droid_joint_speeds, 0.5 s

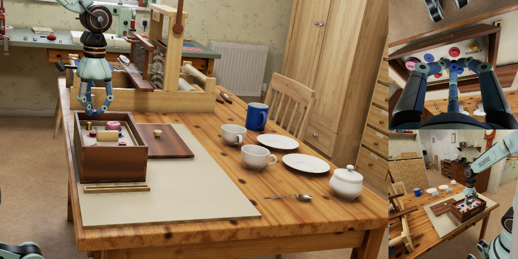R joints 2 -15 131 -2 51 -36, 285 -15 149, 1 -3 -100, 81 58 -1, 15, tips 0 -14 146, 14 8 146, -14 8 146. Torso joints 114. Base. Camera -51 -1200 524, 47 83 -31, 88 -45 12

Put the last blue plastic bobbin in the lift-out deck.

[0.52, 0.15, 0.08, 0.17, -0.24, -0.79, 1.00, 0.000, 0.000, 0.000, 0.000, 0.000, 0.000, 0.000, 0.000, 0.000, 0.000, 0.000, 0.000, 0.000]
